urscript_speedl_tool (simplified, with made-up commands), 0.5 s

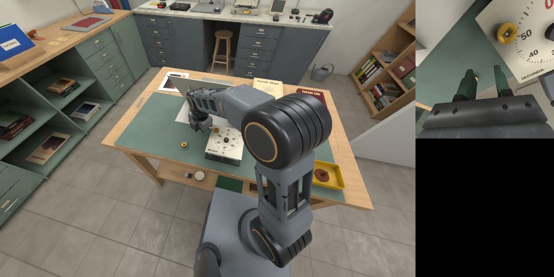R -31 519 398, 1 100 0, 74 0 -67, 36. Camera 630, 0 83 56, 100 0 0

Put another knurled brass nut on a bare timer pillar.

speedl(in_tool([-0.129, -0.092, 0.099, 0.00, -0.01, -0.85]), a=5)
rq_move(156)
